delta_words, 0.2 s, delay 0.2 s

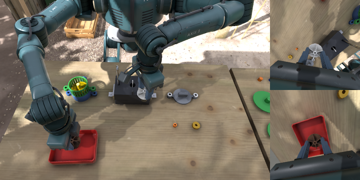R -199 579 205, -1 100 -1, 2 1 100, 38. L 44 480 342, 0 100 1, -45 -1 89, 38. Base. Camera 640, 2 81 58, 100 -2 0

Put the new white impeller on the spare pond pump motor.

R down 1 tipaway 0 close 2 L left 36 up 39 away 75 ccw 2 close 2
